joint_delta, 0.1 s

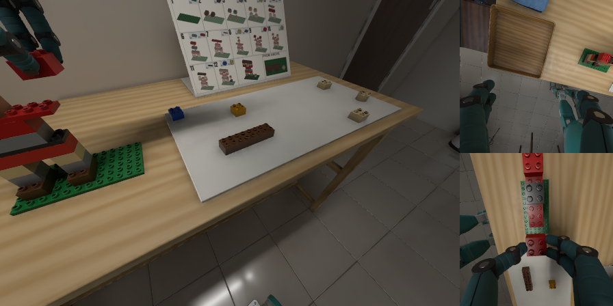R joints 110 37 -82 90 100 -83 89, 469 -1 954, -2 0 -100, 97 -24 -2, 25, tips 0 -22 144, 12 21 146, -12 21 146. L joints 106 93 -67 96 -72 106 -60, 441 400 1124, 0 0 -100, 0 -100 0, 126, tips 0 75 145, 12 -74 147, -12 -74 147. Torso joints 455. Base. Head -39 46. Camera 169 -51 1000, 54 -44 -72, -63 -78 0

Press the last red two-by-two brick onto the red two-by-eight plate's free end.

R496445497439488506494485t500526488i500479492m500477491 L501500500500501500501500 E501500
